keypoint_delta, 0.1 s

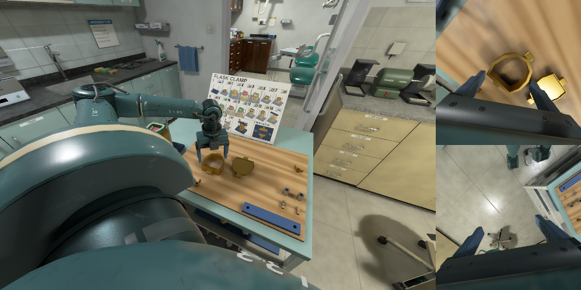R 428 190 -47, 0 100 0, -64 0 77, 110. L -21 443 445, 0 100 0, 98 0 22, 95. Base. Head 50 40. Camera 516, 0 65 76, 100 0 0

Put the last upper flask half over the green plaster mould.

R500500500 L499501500 B500500500
